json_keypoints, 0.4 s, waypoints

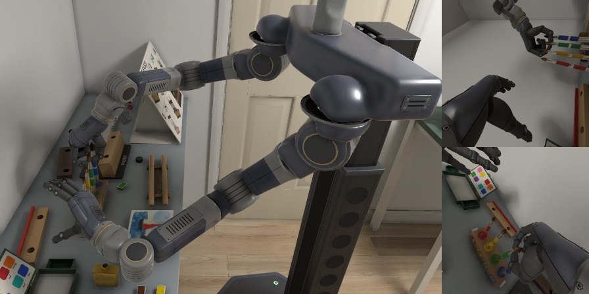R 594 -123 150, 1 0 -100, 92 40 1, 0, tips 18 35 107, 21 55 109, 7 44 67, -10 40 60, -21 40 55. L 631 102 180, 88 -32 -34, -3 69 -72, 96, tips 15 12 123, 21 -106 124, 4 -106 125, -13 -107 122, -28 -104 102. Base. Camera 410 777 788, -17 -82 -54, -98 16 7
{"right": {"points": [592.9, -122.9, 269.9, 584.6, -127.2, 149.9, 603.0, -119.2, 150.0], "thumb": [17.6, 34.8, 106.5], "index": [21.4, 54.9, 108.6], "middle": [6.7, 44.1, 67.5], "ring": [-9.6, 39.9, 60.3], "little": [-21.0, 39.9, 54.5]}, "left": {"points": [525.4, 140.4, 221.3, 629.6, 142.6, 138.2, 633.2, 62.0, 221.6], "thumb": [15.0, 12.0, 123.1], "index": [21.1, -105.7, 124.2], "middle": [4.0, -106.2, 125.3], "ring": [-12.5, -106.9, 121.5], "little": [-28.1, -104.4, 102.2]}, "base": [0.0, 0.0, 0.000]}

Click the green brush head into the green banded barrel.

{"right": {"points": [592.2, -123.0, 255.7, 583.5, -127.3, 135.7, 601.8, -119.3, 135.7], "thumb": [19.5, 50.9, 96.8], "index": [21.8, 39.4, 97.8], "middle": [6.8, 44.1, 63.5], "ring": [-9.6, 40.4, 57.6], "little": [-21.2, 40.9, 51.8]}, "left": {"points": [524.9, 140.9, 221.5, 629.1, 143.2, 138.4, 632.7, 62.6, 221.8], "index": [21.1, -105.6, 124.2]}}
